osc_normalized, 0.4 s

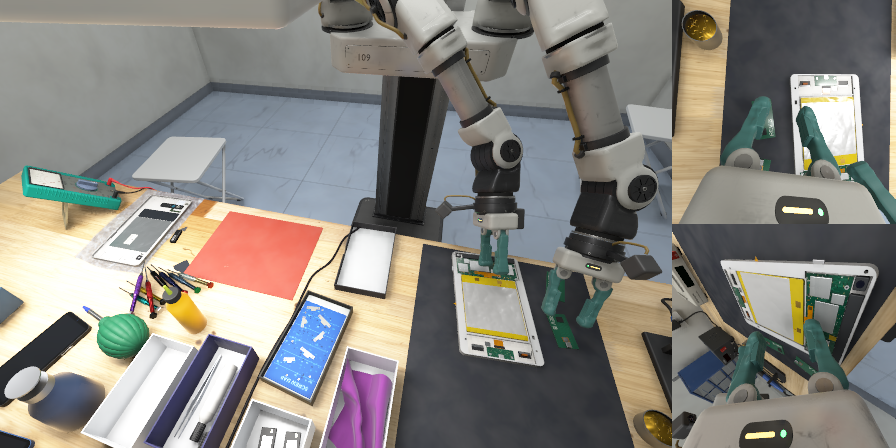R 524 217 53, 62 18 -77, -73 -22 -64, 43. L 605 314 69, 64 -10 -77, -16 -99 0, 30. Camera 915 63 513, -65 -24 -72, -29 96 -5

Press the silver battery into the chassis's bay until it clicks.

[-0.073, -0.478, 0.245, 0.003, 0.000, 0.003, -0.20, -0.016, -0.078, -0.020, -0.003, 0.001, 0.010, 0.16]
